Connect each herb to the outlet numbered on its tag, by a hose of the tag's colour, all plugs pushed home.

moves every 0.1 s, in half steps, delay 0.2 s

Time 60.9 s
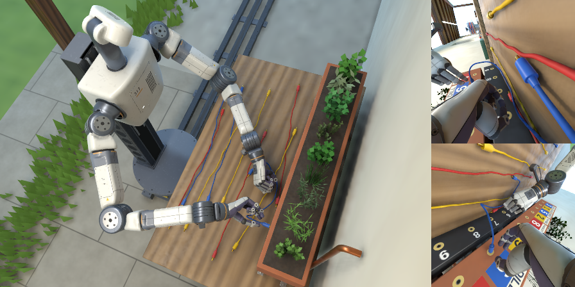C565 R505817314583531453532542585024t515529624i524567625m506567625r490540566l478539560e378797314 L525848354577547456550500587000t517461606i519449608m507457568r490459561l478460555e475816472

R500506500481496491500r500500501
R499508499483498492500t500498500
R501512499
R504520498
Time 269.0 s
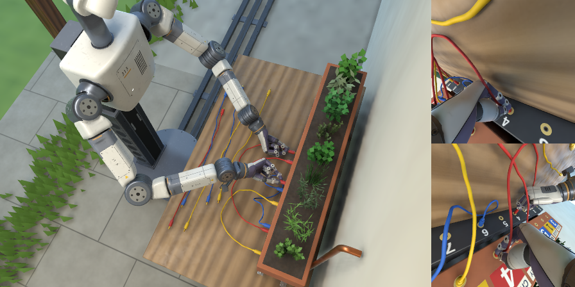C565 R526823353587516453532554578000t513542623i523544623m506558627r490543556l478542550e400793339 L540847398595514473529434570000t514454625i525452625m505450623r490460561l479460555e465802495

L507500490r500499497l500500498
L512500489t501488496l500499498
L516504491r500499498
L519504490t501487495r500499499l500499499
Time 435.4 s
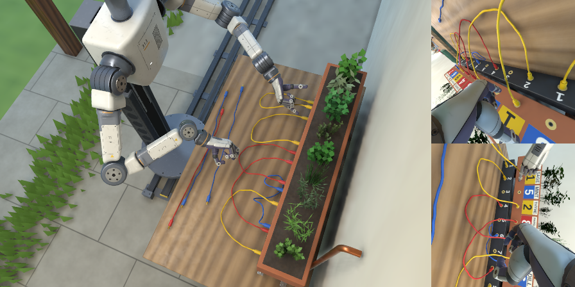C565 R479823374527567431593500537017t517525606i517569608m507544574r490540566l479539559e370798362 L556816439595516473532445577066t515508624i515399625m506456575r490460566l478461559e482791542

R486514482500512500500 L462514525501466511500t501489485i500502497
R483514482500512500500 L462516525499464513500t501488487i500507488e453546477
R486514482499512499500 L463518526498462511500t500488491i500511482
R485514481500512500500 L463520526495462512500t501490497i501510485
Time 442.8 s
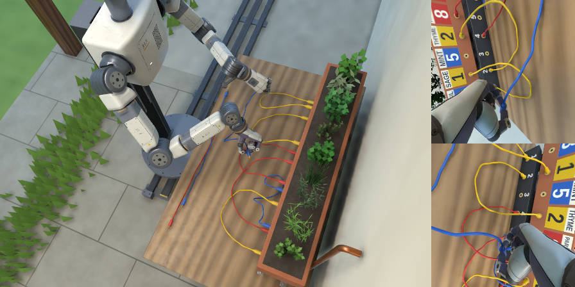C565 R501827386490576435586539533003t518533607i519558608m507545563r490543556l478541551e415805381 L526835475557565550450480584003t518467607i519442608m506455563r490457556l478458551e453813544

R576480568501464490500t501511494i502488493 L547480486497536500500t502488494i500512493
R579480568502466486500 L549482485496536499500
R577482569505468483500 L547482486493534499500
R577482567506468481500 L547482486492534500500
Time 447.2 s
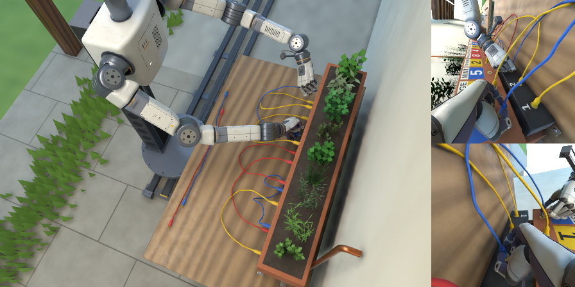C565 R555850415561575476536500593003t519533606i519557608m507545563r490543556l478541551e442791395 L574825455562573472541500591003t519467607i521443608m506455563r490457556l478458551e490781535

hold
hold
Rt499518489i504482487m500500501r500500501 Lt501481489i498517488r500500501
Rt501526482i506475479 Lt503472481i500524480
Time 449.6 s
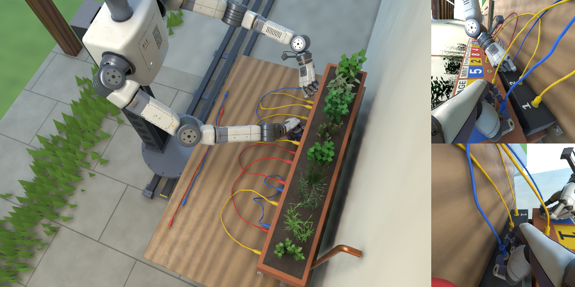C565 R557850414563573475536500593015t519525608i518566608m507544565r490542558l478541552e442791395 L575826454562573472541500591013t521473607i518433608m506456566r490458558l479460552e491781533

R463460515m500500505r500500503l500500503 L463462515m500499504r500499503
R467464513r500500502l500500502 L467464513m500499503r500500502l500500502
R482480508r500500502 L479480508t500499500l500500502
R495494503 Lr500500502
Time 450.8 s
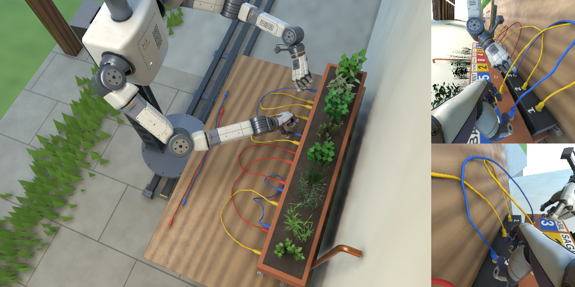C565 R549842418563573475536500593016t517525607i517569607m506544574r490540566l479539560e433795386 L567817457562573472541500591016t518474607i517431607m506456574r490460566l479461559e489781545

Li500500501
Lt500503504i500497506m500500504
Lt500512513i500485515m499496522
Lt499526517i503473516m499473543
Lt498532511i506470509m500448544
Lt499524504i505483503m501445527
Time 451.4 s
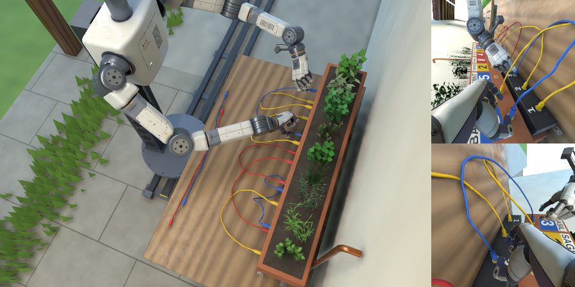C565 R549842418563573475536500593016t517525607i517569607m506544574r490540566l479539560e433795386 L567817457562573472541500591029t518482616i517420620m505456589r490460566l479461559e489781545

Lt499512499i504492499m501463507
Lt499505499m501483500
Li501497499
hold
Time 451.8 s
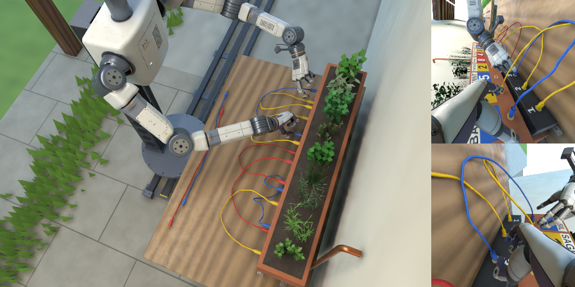C565 R549842418563573475536500593016t517525607i517569607m506544574r490540566l479539560e433795386 L567817457562573472541500591096t516511623i523398625m506396625r490460566l479461559e489781545

hold
Rt500499502i500501504m500500502
Rt501492510i500510513m500501515
Rt500479517i501523517m499515536
Rt499469514i504531511m500547546
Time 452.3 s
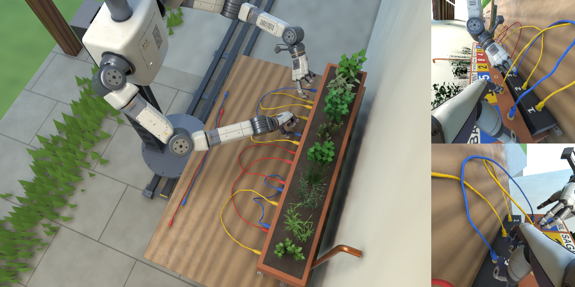C565 R549842418563573475536500593018t517524608i517570610m506543576r490540566l479539560e433795386 L567817457562573472541500591096t515512623i523395624m506394625r490460566l479461559e489781545

Rt499472505i505524503m501558533
Rt498484500i506512500
Rt498493499i504504500m501522501
Ri502501500
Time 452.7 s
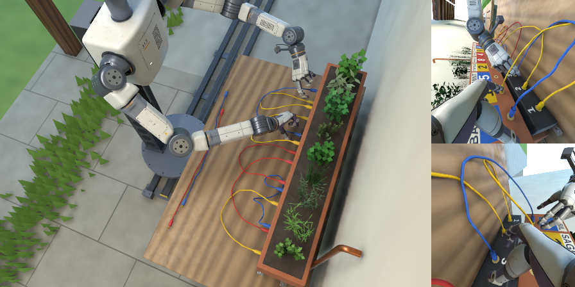C565 R549842418563573475536500593083t517495624i520602625m505584624r490540566l479539560e433795386 L567817457562573472541500591096t515512623i523395624m506394625r490460566l479461559e489781545

hold
Rt500503501i500497501m500498500 Lt500496501i500503501m500502500
R499500501496498499500t500514501i500488501m500489500 L500500500501502496500t500483502i500512501m500512500
R499500501488496495500t500515501m500489500 L499500499504502490500i500512501
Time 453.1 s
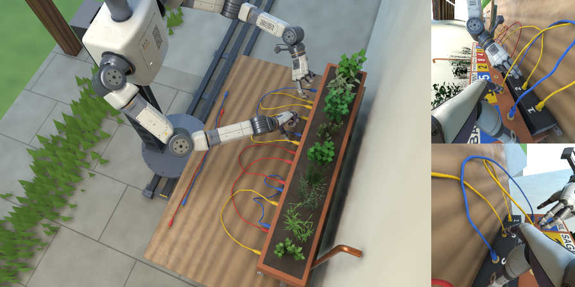C565 R549842418563573475536500593096t515488623i524606624m506606626r490540566l479539560e433795386 L567817457562573472541500591096t515512623i523395624m506394625r490460566l479461559e489781545

R499500501483496492500t500512500i500489500m500489500 L497500500505504483500t500487500i500510499m500511499
R497500503478496491500t500510500i500489500m500488500 L496500502507504480500t500491500i501509500m500512500e495498517
R497500503475496491500t500513500i500488500m500488500 L496502502507504477500t500489500i501511500m500512500
R497500503474494493500t500514500i500489500m500488500 L497500500507504477500t500487500i500512500m500512500
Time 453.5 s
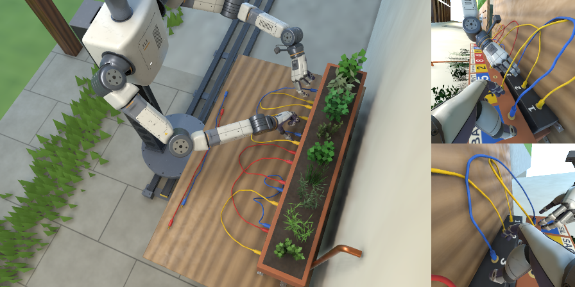C565 R549842418566569471534506594076t515503624i524593625m506594625r490540566l479539560e433795386 L567817457566570472543495590074t515496625i523408626m506406625r490460566l479461559e488781546

R499502501474494493500t500511500i500489500m500488500 L497502500507504477500t500490500i500510500m500512500
R499502501475494491500t500509500i500488500m500488500 L497502500507504477500t500491500i500512500m500512500
R497502503475494491500i500492500 L496504502509506478500t500491500i500511500m500512500
R497502503475494491500t500506499i500497499m500497499r500500499l500500499 L497502503507506480500t500496499i500503499m500502499r500500499
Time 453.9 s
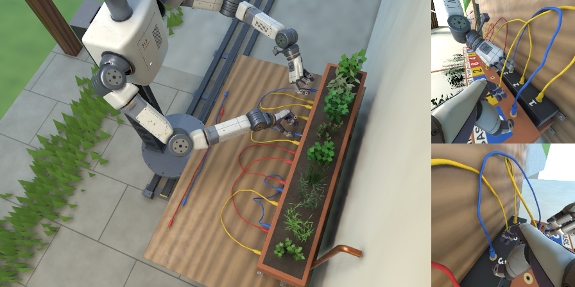C565 R548842418572558461531523592043t515519625i524576626m506576626r490540566l479539560e432796387 L567817458577558474543482588043t515481625i524423626m506423625r490460566l479461559e486782550

R497502503475494491500t500503500i500496500m500496500r499500500l500501500 L499500501506504478500t500499500i500503500m500501500r499500500
R497502503475494491500t500502500i500498500m500498500 L497502500507504477500t500496499i500504500m500503500r499500500
R499500501475496491500t501509498i499494499m500494499r500500498l500500499 L497504500507504477500t501487497i499509499m500508499r500500498l500500498
R497502500475496491500t500502500i500499500m500498500r501500500l501500500 L497504503507504477500t500499500i500501500m500501500r501500500l501500500
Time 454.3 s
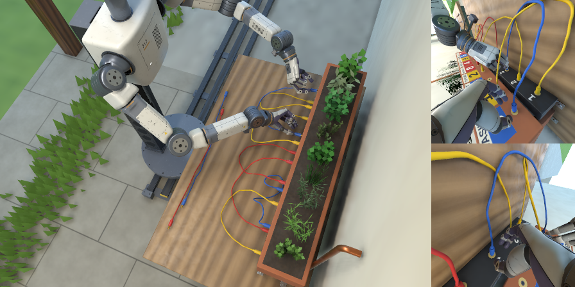C565 R548842418576547456529535589031t515525624i524570625m506570625r490540566l478539559e431797388 L567817458584548474543472586031t515476624i524430625m506429625r490460566l479461559e485783551

R496502502475494491500t501509498i500495499m500495499r500500499l501500499 L497502503507504477500t500503501m500499500l500500501
R496502502475494491500t500496501i500501501m500501501r500500501l500500501 L497502503509504478500m500498501r500500501
R499502501475494491500 L497502500509504478500
R500502500475494491500t499495501 L499502501507504477500
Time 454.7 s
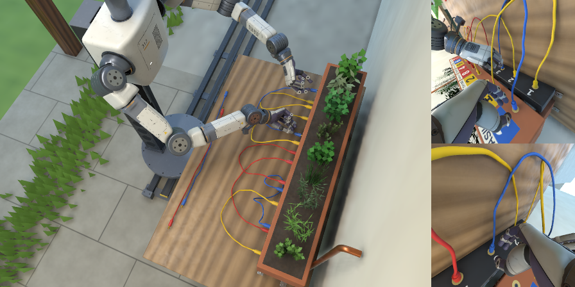C565 R548842418581532451529550581019t516532623i524565625m506565625r490540565l479539559e430800390 L566817458591533473539459582025t515473624i524433625m506432625r490460566l479461560e483785554

R499504499475494491500m500501500 L499504501506506478500
R497506500477496493500 L499504501507504480500
R499510499484498494500 L501510499505502486500
R503516497 L503518497
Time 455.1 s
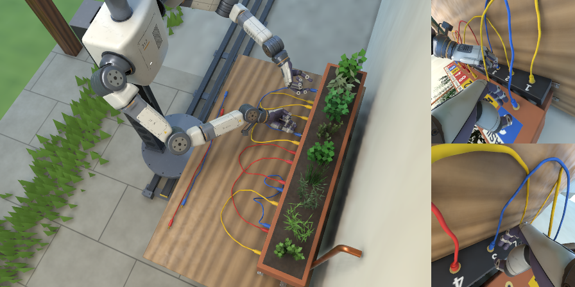C565 R548842418584520450529561574025t515527624i523567626m506567626r490540566l478539560e429801391 L566817459594521472535450579026t515474625i524433626m506432625r490460566l478461560e482786555

R504522496 L504522498
R504524496499500501500 L504524498
R503524494 L506524500
R503522494i501500500 L504522498
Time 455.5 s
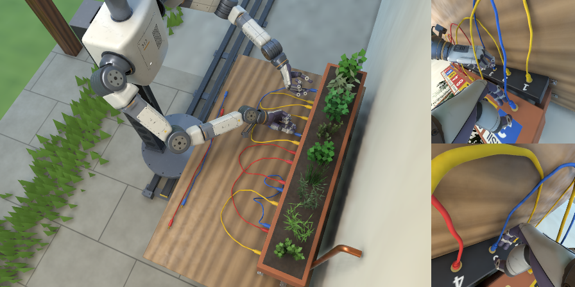C565 R548845418585514450530565570025t515527624i523567626m506567625r490540566l478539560e428803394 L567820458594516471533446578026t515474625i524433626m506432625r490460566l478461560e481788553

R503514497 L504512498
R501506499 L501506499
hold
Rt500502500i500496500m500497500 Lt500496500i500503500m500503500
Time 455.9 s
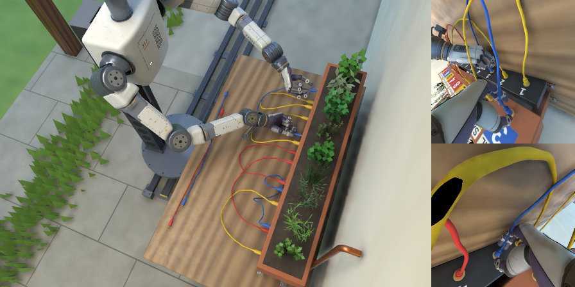C565 R549849417585514450530566569026t515527624i524567626m506567625r490540566l478539560e429803395 L568824458594516471533446577026t515474625i524433626m506432625r490460566l478461560e481789552

Rt500505500i500494500m500495500 Lt500493500i500506500m500505500
Ri500493500m500495500 Lm500505500
R500502500t500504500i500493500m500495500 L500502500t500494500i500506500m500505500
Rt500504500i500493500m500495500 Lt500495500i500506500m500505500
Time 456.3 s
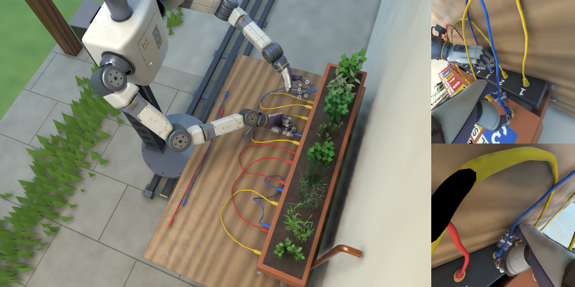C565 R549849416585514450530566569019t515530624i524563626m506564626r490540566l478539560e429803395 L568824458594516471533446577018t515469625i524437626m506436626r490460566l478461560e481789552

Rt500504500i499493500m500495500 Lt500495500i500506500m500506500
Rt500504500i499493499m500494499 Lt500495500i500506500m500506500
Rt500504500m500500499 Lt500495500i500506500m500506500
Rt500504500i500498499m500501500 Lt500497499i499502499m500502499
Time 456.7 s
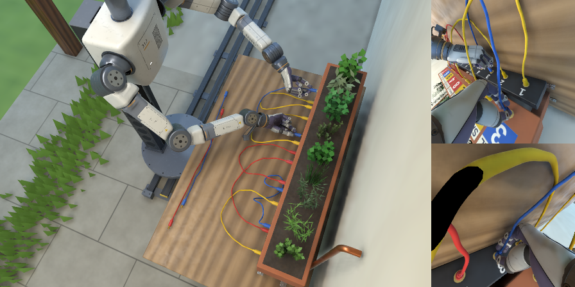C565 R549849417585515450529566569007t515534624i524555626m506558626r490540566l478539560e429803396 L568824458594516471533446577006t515463625i524444626m506442626r490460566l478461560e481789552

Rt500505500 Lt500492497i499503498m500504497r500500499l501500498
Rt500504499i500498500m500498500 Lr500500498
Rt501508497i499495499m500495498r500500498l501500498 Lt500490497i499505499m499507498r500500497l501500497
Rt501511496i498492498m500492497r500500497 Lt500490497m499508498r500500497
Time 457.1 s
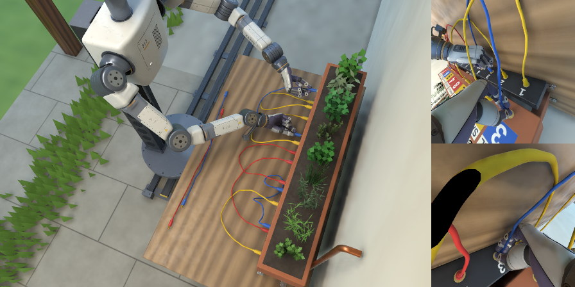C565 R548849416585514450529566569002t515539625i524552626m506558626r490540566l478539560e429803395 L568824458594516471533446577001t516461624i524448625m507443626r490460565l479461559e481789552

Rt501514495i498492497m499491496l501501497 Lt500488496m499508497r500500497l500500498
Rt501515494i498492496m499491496r500500497 Lt501487496i499505498m500508496l500500498
Rm499490496r500500497l501500498 Lt501486496i499505498m500509496r500499497l500499498
Ri498494498r500500497l500500498 Lt501485495i499506498l501499498
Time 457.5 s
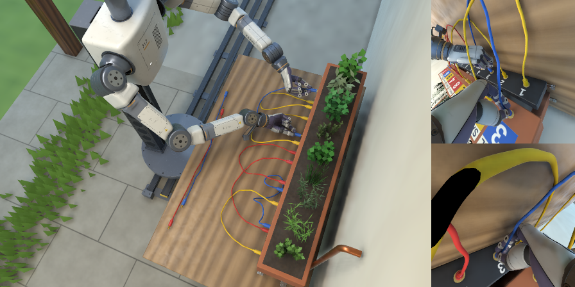C565 R548849417585515450529566569000t515540624i524548625m506558626r490540563l479540557e429803396 L567824458594516471533446577000t515461624i523449625m506443626r490460561l479461556e481789552

Rr500500497l500500498
R501500499l500500498 Lt501483494i498507497m499511495r500499498l500499498
R501498499t502515495r500501497l500501498 L501498501
R503494500t502516494l500501498 L503494503
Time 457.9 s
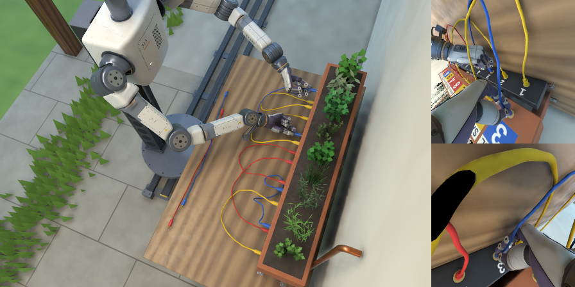C565 R549849417585514450529566569000t515540624i523547625m506558626r490540560l479540554e429803395 L567824458594516471533446577000t515460625i524450625m507443627r490459559l479460554e481789552

R506494500l500501498 L509492502t501483493i498507497m499512494r499499498l500499498
R511496497t503518493i498493497m500488495r499501499 L513494501t502481492i498507497m498513493
R514498494t503520492i497492497m500487494l500501499 L515498498t502479491i497508497m498515493
R514500491t503522491i497492496m500486493r500501499 L518500498t502478491m498517493r500499499
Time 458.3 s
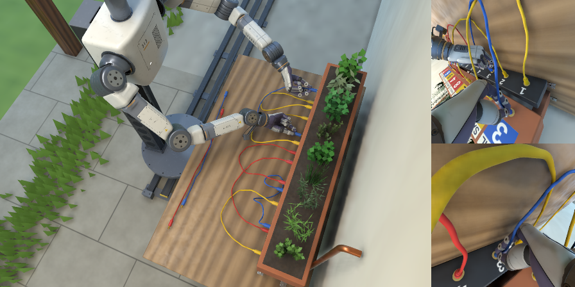C565 R549848417585515450529566569000t515540624i523546624m506558626r490541557l478541552e430802395 L568823458594516471533446577000t515458624i524452624m507441627r490458557l478458551e481788552

R514502488r500501499 Lt503479491i498507497m500517492
Rm499485493r500501499 L517500499
hold
hold
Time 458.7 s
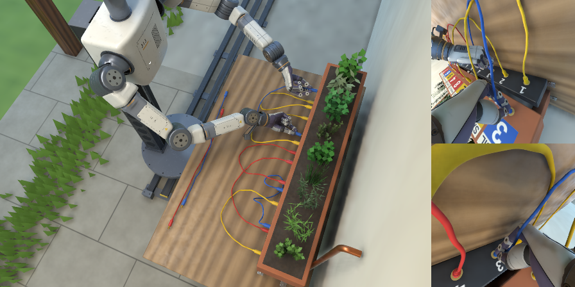C565 R549847417586514451529566570000t515542623i523545624m507559627r490542556l478542551e430802396 L568822458594516471533446577000t515457624i523453624m508440628r490457556l478458551e482787552

R512504489
hold
R511504488 L516506501
R509508484 L519508503
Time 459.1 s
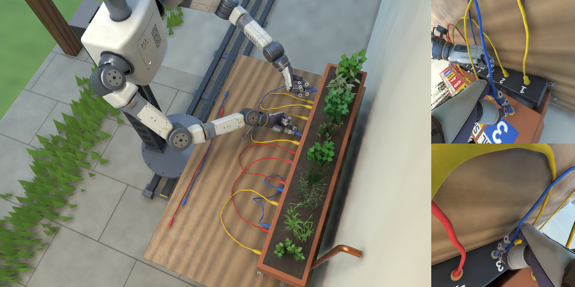C565 R549848417586514451529566570000t513543623i523546624m507559627r490543556l478542551e430802396 L568822458594516471533446577000t514457624i524454624m509440628r490457556l478458551e482787552

R512510481 L520510505
R516510479500502500500 L527508503
R521506476 L533508500
R528506472 L537504495
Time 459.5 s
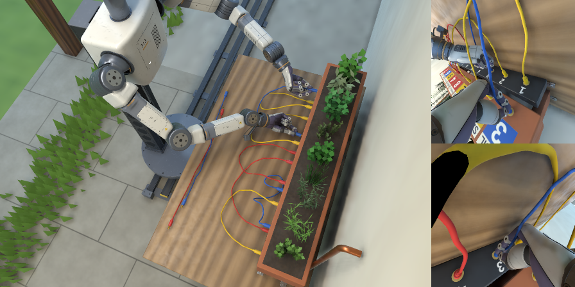C565 R549848417586514451529565570000t513543623i523546624m506559627r490543556l478542551e430802396 L569823458594516470534446577000t514457624i523453624m509440627r490457556l478458551e483786552

R531506471 L539504495501498499500
R530506470 L538508497
L535506499t504482492i498504498m496517493
R531504474 L534504495t504481492i498505498m496518493
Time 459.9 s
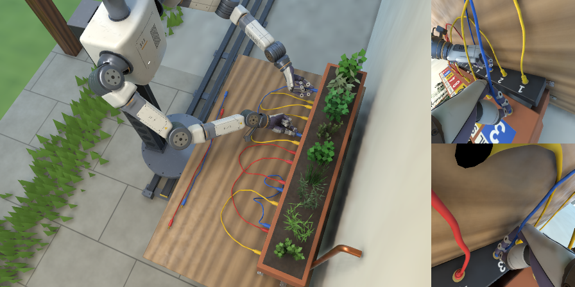C565 R550848416586514451529565570000t513543623i523546624m506560627r490543556l478542551e431801396 L570823458594516470534446577000t513457624i523454624m509439627r490457556l478458551e484785551

R526506483 L534504493t505479491i498506497m497519492
R526508483 L531508490
R524512482 L529512491
R523510480 L532510494
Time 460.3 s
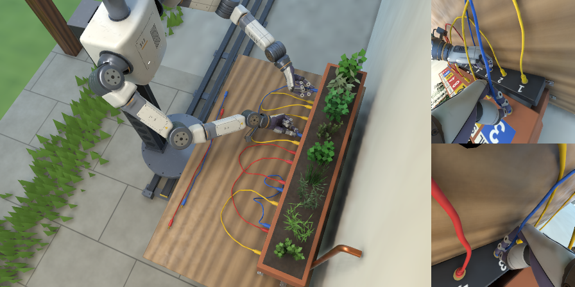C565 R551848415586514451529565570000t513544623i523546624m507561627r490543556l478542551e432801396 L570823458594516470534445577000t513457623i523454623m508439627r490457556l478458551e484785551

R523508480
L531508495
hold
hold
R516506485 L522506496
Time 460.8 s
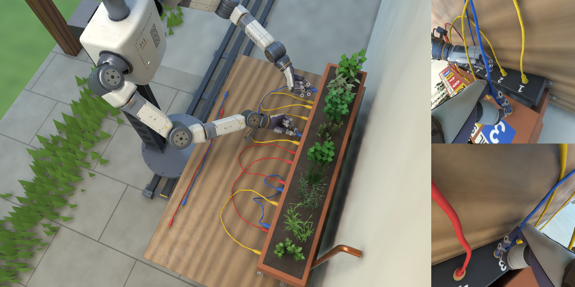C565 R551848415586514451529565570000t513544623i523545624m506561627r490543556l478542551e432801396 L570823458594515470533446577000t513457623i523455623m509439627r490457556l478458551e484785550

R511504491t504518492 L515504498t504480491i498505498
R507502495t504510496i499499499m499488494r500499502l501499501 L510502498t503488495i499499500m497513494r500501502l500501501
R504502496t503495500i500511501m500499496r500498506l500499503 L507500498t502504500i501489502m498502497r500501504l501501503
R505502497t502484502i500518502m500506498l501497506 L507500498t502515501i501483502m498495498r500503507l501503506
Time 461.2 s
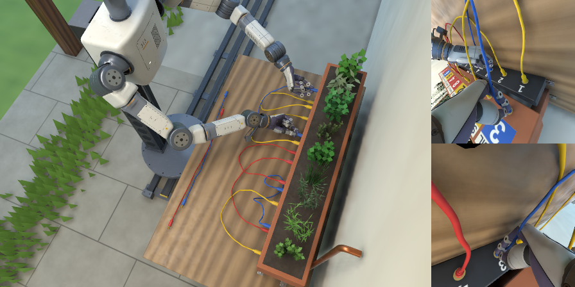C565 R551848415586514451529565570000t513544623i523546624m506561627r490543556l478542551e431801396 L570823458594516470533446577000t513457623i523454623m509439627r490457556l478458551e483786551

R504502498t502482502i501521502m500506499l501498506 Lt502518501i502480502m499494498r500502508l501502507
Ri502523502m500505499r500500502 Lt501515501i502480501m499494499r500501505
Rt500495500i500516500r500500502l500500502 Lt500506500i499487500m500497500r500500502
R500500500i500504500m500501500r500500502l500500502 Lt500501500i499497500r500500501l500500501
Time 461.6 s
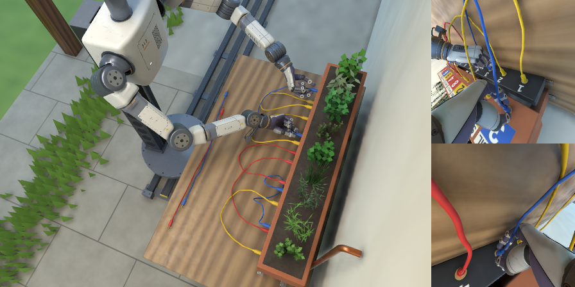C565 R551848415586514450530566570021t515529624i524563625m506567626r490541562l479539557e431801395 L571823458594516471533445577021t515471624i524437625m506434625r490460564l479461558e483786551

R497496503i500497500m500499500r500500502 L496498502t500499500i499503500m500501500r500500501
R489486509r500500502 L486486504
R481476515i500497500m500499500 L478474507
R477464520 L472464507
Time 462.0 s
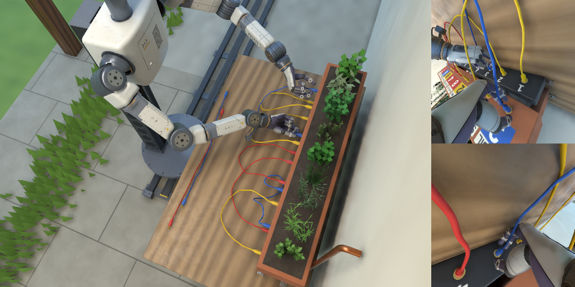C565 R551848416585514450530566570027t515526624i524569625m506568625r490541565l479539560e431801395 L570823458594516471533445577028t515474624i524431625m506432625r490460566l479461559e483786551

R480460520 L475462507
R488474511 L486474504
hold
hold
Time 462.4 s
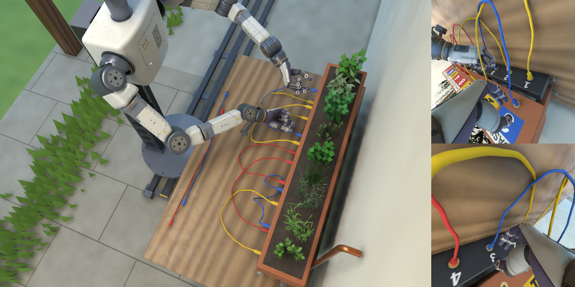C565 R547840419586514450530565570026t515526624i524568625m506567625r490541565l479539560e428802392 L565815459594516471533445577026t515474624i524432625m506433625r490460566l479461559e481786556

R501500501
hold
hold
L497502500
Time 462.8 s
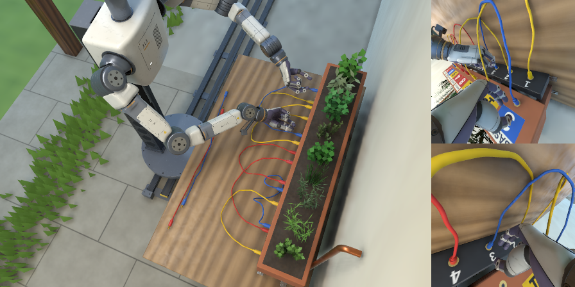C565 R547840419585514450530566569026t515526624i524568625m506567625r490541565l479539560e428802392 L565815459594516471533445577026t515474624i524432625m506433625r490460566l479461559e481786556

hold
hold
L500500500
hold
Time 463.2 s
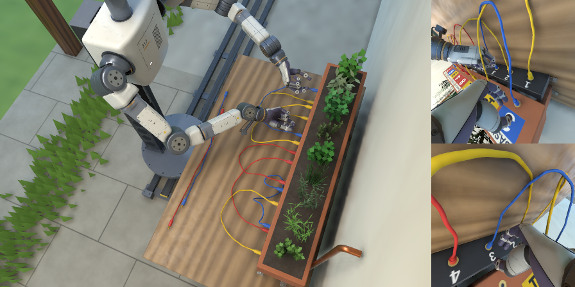C565 R546840419585514450530566569026t515526624i524568625m506567625r490541565l479539560e428802392 L565815460594516471533445577027t515474624i524432625m506433625r490460566l479461559e481786557

hold
Lt500501500i500498501m500501500
Lt500509502i499489503m499507496
Lt499522502i496476502m499519478
Lt500532499i494469498m499521462
Lt500529497i493474496m499512460
Lm500505476
Lm501502490
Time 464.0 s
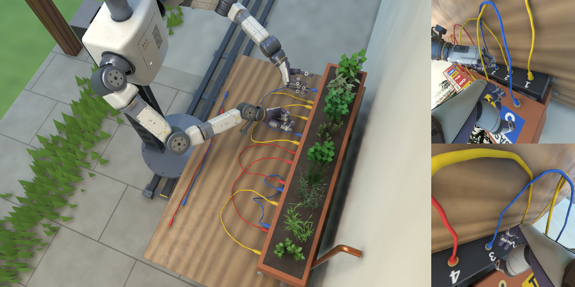C565 R546840419585514450530566569026t515526624i524568625m506567625r490541565l479539560e428802392 L565815459594516471533445577049t515494626i521409628m505452602r490460566l479461559e481786557

Lm501501494
hold
hold
Ri500501500
